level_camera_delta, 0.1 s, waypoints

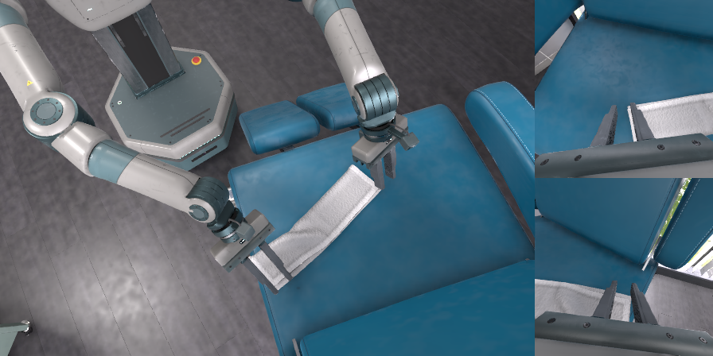R -19 758 36, 52 65 -55, -73 0 -68, 32. L 247 767 279, 29 91 -31, -73 0 -68, 30. Camera 1472, -6 93 35, 100 6 0

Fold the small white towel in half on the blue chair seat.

R499500500500500501500 L499499499499499500500
